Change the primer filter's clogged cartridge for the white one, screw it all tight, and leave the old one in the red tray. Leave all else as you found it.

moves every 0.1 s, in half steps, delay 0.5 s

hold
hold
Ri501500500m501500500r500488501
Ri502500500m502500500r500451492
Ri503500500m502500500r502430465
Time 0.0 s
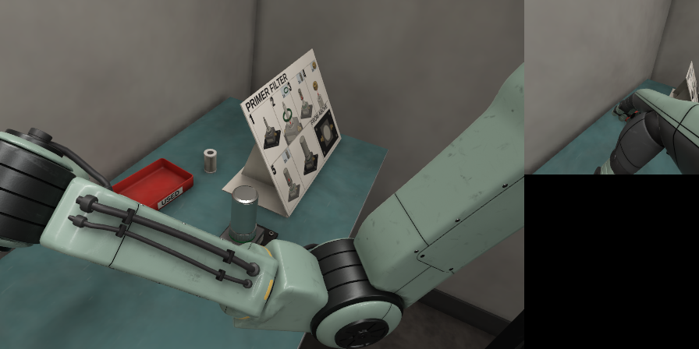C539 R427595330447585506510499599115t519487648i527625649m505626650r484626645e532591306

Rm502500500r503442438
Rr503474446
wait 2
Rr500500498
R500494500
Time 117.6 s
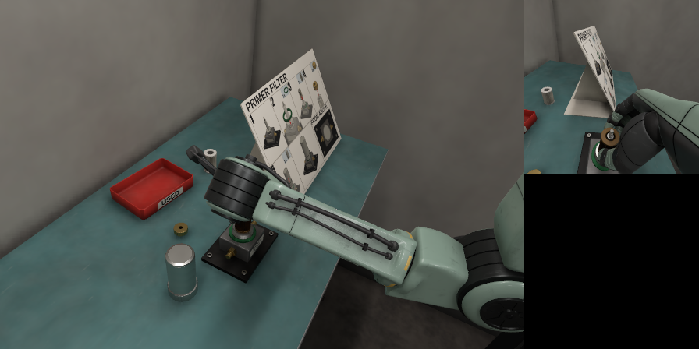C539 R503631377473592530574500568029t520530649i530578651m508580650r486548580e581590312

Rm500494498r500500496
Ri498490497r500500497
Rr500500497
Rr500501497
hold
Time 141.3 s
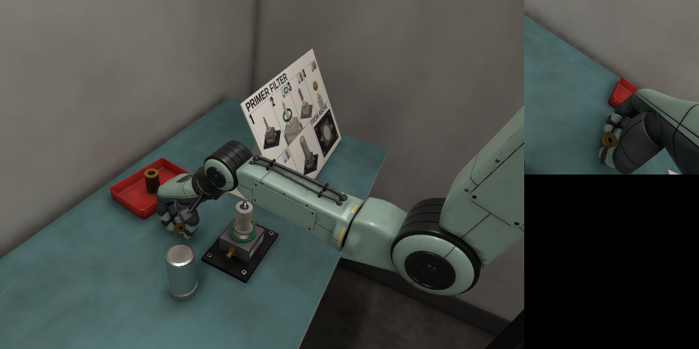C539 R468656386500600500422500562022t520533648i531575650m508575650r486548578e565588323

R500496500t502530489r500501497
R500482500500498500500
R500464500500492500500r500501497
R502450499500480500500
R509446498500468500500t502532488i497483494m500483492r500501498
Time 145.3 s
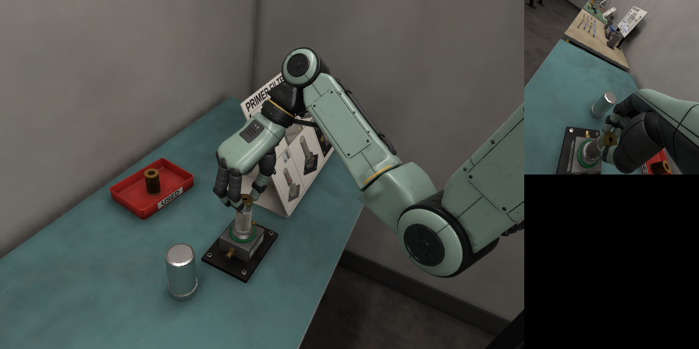C539 R503623377499600500418500443020t518535648i533573649m509575651r486552568e570588329

R500504500500558500500
R500504500500580498500
R500504500500584498500
R500504500500576500500t506541482
R500504500502572500500
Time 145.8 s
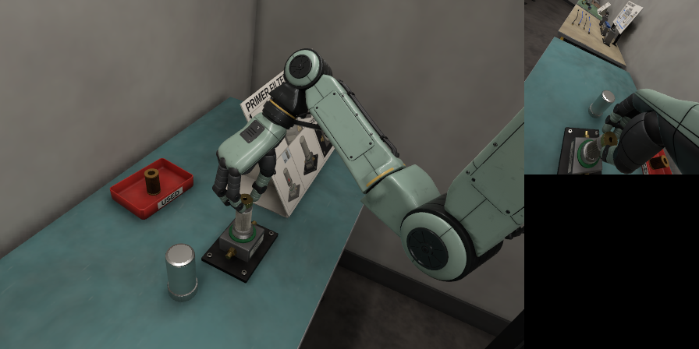C539 R503623377500600500413500451020t518535648i533573649m508575650r486552568e571589328

R500504500502566499500
R500504500500562500500
R500504500500560500500
R500504500500558498500
R502504500500556498500
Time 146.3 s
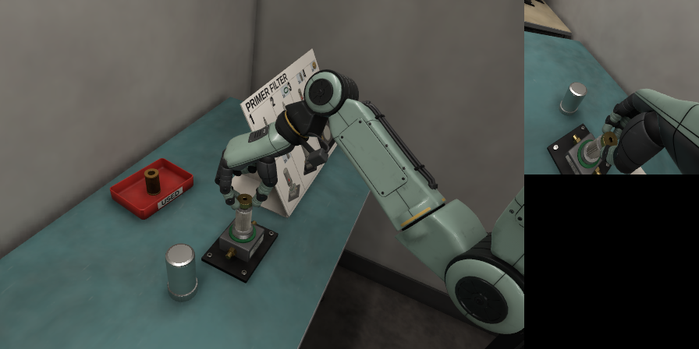C539 R503623377500600499402500518020t519535648i533573649m508575650r486552568e581590312

R502504500500556500500
R500504500500558500500
R500504500500560498500t506542482i494479491m499478489
R502504500500562498500
R502504500500564500500
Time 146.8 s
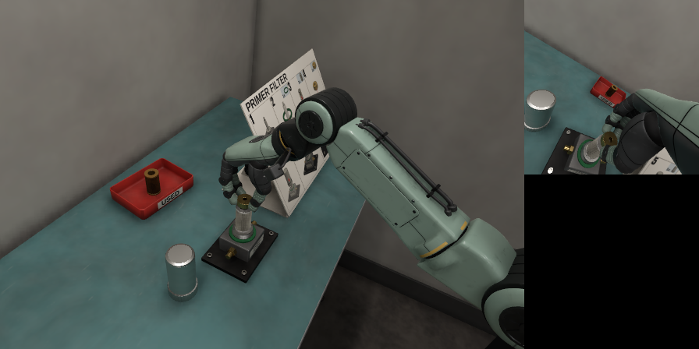C539 R503623377500600500428500569020t519535648i533573649m508575650r486552568e589590305

R502504500498568500500
R502504500499574498500
R502504500499580498500
R502504499499558498500
R500504498499524498500
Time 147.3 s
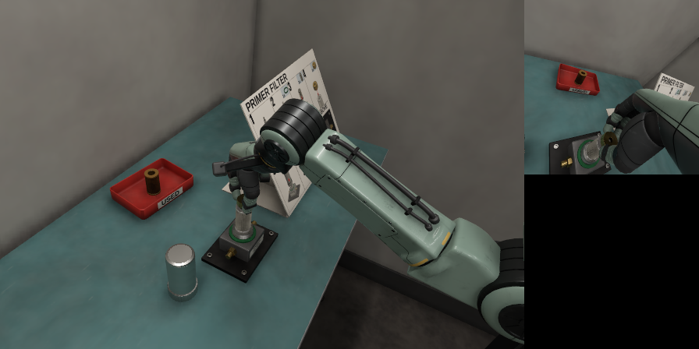C539 R503623377499600500477499597020t520535648i530574650m506574650r486552568e588590308

hold
hold
R500500500500500500500t503542482
hold
hold
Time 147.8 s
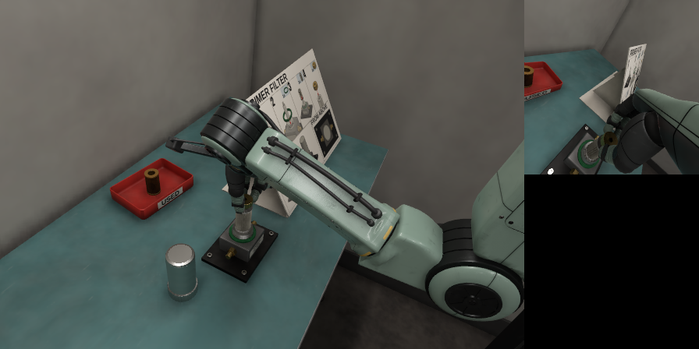C539 R503623377500600500535500594020t521535649i530574650m506574650r486552568e573590315

hold
R502502499t501532488i498483494m501484493
R502504499500498500500t500511497i499494498m501494498
Rt500499500i499500500m499500500
R500502498499496498500i499501500m499500500
R500502498499494498500m500501500
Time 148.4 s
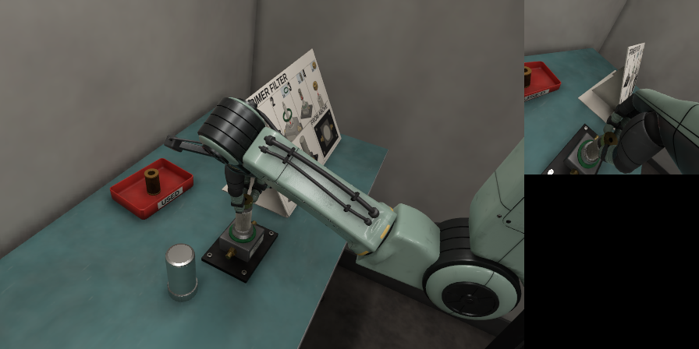C539 R503623377500600500536500593020t521535649i530574650m506574650r486552568e572590316

R500502500500486500500t499500500i500500499
R500500500500458502500t500498500i500502500m500503500
R500498498500432500500t499494500i500507500m500507500r500498503
R502498499500426500500i500508500m501509499r500497507
R500500500501430502500t499498500i500505500m502505500r500497508
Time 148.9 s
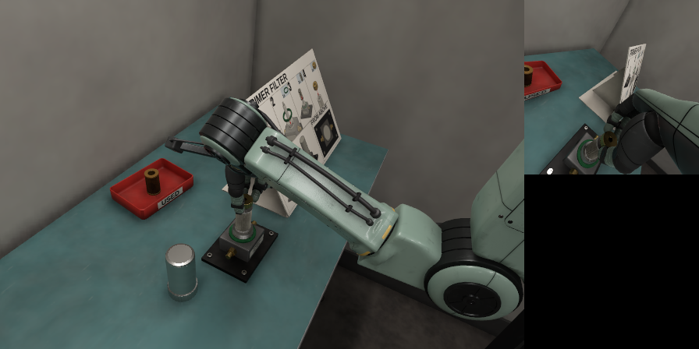C539 R503623377500600500534500594024t521532649i530577650m506575650r486552568e573590316

R500500502501432502500t499501500i500501500r500499507
R500498500500436502500i500499500m501499500r500500505
R500498500500442502500r500500503
R500500500501444502500t500501500
R500500500501444502500
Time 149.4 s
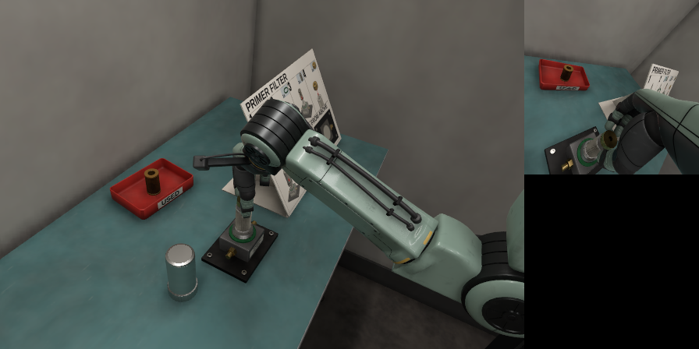C539 R503623377501600499484501599038t520527649i530584650m507584650r486549573e583590311

R500498502500444502500
R500498502500442502500
R500500502500442500500
R502502500500440500500
R500500500498438500500
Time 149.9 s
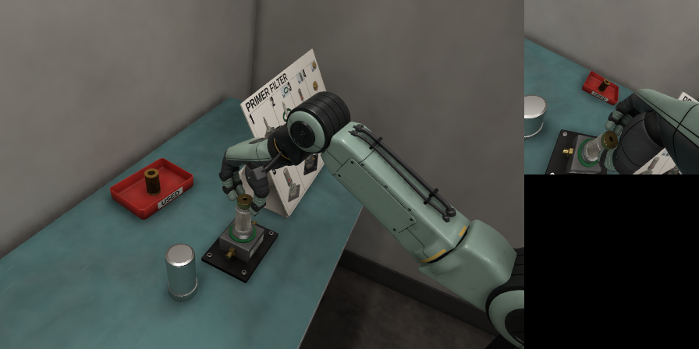C539 R503623377501600500432500573036t519528649i530584650m508584650r486549579e590590305

R500500500498432500500
R500500502498424500500
R500502502499418498500
R500500502499414498500
R500498500498428500500
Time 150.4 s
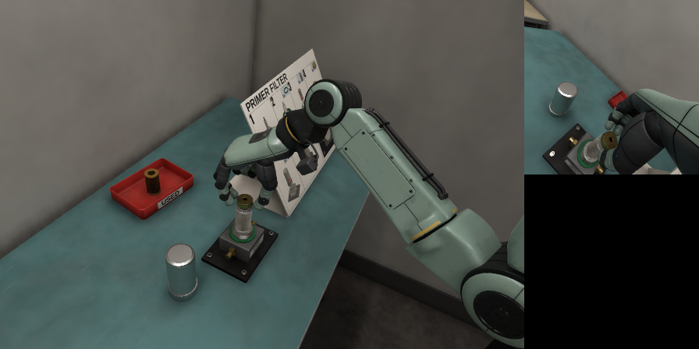C539 R503623377500600500403500524036t520529649i530584650m508584650r486549579e584590308

R502498500498462500500
hold
hold
hold
Rt500504500i500498500m500497500
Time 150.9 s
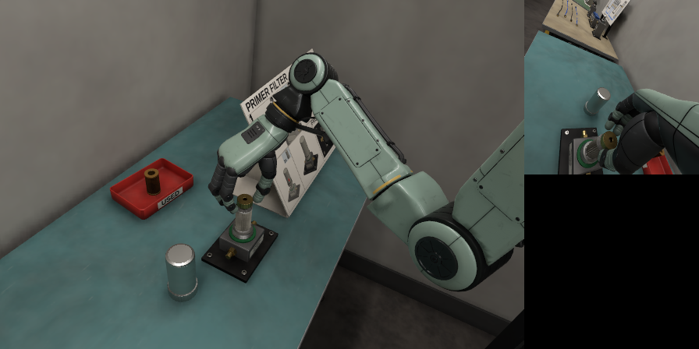C539 R503623377499600501412500452035t520529649i530584650m508584650r486549579e573589325

R498502501500502498500t500505500i500496500m500495500
R498502500500504500500t500505500i500496500m500495500
R500500498500504500500t500505500i500496500m500495500
Rt500500499i500496500m500495500
R500500498500502500500i500496500m500499500
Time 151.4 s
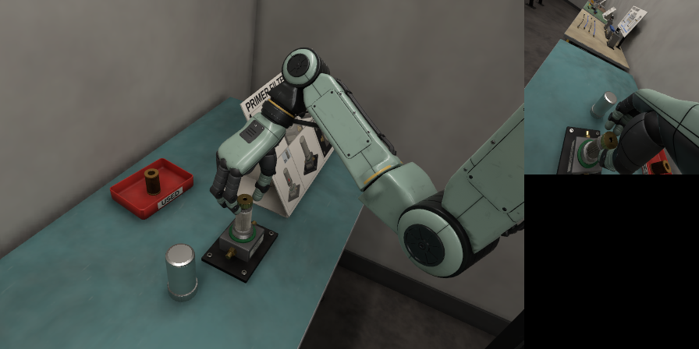C539 R503623377500600500418500443035t520529649i530584650m508584650r486549579e570588329

R498500500500506500500i500495500
R500500500500514500500t501510498i500498499m500496498
R502500500500544500500t502526493i499491497m499488495r500500497
R502500500500574500500t504533489i498488495m499485494
R500500498502582500500t504533488i498486495m499484493r500500496
